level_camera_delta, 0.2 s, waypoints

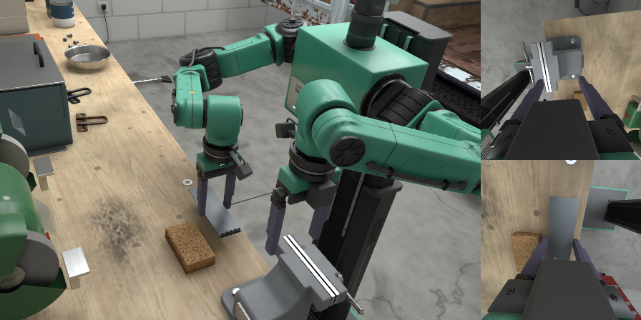R 13 645 722, 0 100 1, 87 0 49, 50. L 137 500 500, 0 100 0, -87 0 -49, 72. Camera 696, 6 58 81, 99 -10 0

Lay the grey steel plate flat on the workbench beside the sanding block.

R526527453498500499488 L500500500500501500500
